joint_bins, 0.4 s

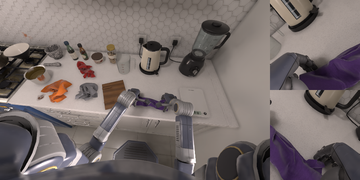R joints 29 -11 -28 111 1 -65 -4, 416 -161 449, 0 7 -100, 100 4 0, 80, tips 16 2 126, 21 94 126, 4 100 125, -13 95 122, -27 92 108. L joints -42 2 13 101 -12 -69 24, 432 30 451, -1 -5 -100, -99 13 0, 71, tips 15 -3 125, 23 -89 126, 6 -89 125, -10 -41 66, -21 -39 59. Torso joints 724. Base. Head 6 57. Camera 102 7 1095, 54 5 -84, 10 -100 0

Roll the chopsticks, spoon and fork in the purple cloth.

128 126 128 129 127 129 127 206 128 129 128 128 127 128 128 127 128 128 127 128 128 128 128 128 127 128 129 128 128 128 163 128 126 128 128 132 128 128 131 128 128 128 128 128 128 128 128 128 128 128 128 128
